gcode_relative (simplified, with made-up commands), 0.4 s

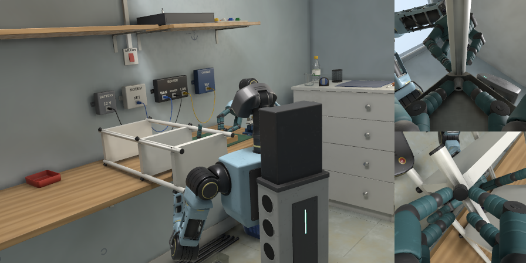R 320 -8 986, -11 67 -73, 32 72 62, 17, tips 18 -16 131, 19 17 131, -19 16 131, -19 -15 131. L 314 33 960, -21 -70 68, -19 71 68, 112, tips 19 92 115, 19 -92 115, -19 -14 131, -19 10 131. Base. Camera -992 760 1346, 87 -43 -23, -45 -89 -8

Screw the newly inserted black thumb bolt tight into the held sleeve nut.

T1 G91 G1 X-8.0 Y-8.3 Z-5.0 A-15.2 B24.0 C-32.5 S0.0
T1 M100 (thumb) -0.1 8.8 -4.1
T1 M100 (index) 0.0 -15.1 -7.0
T1 M100 (middle) 0.0 -15.2 -7.1
T1 M100 (ring) 0.0 14.9 -7.6
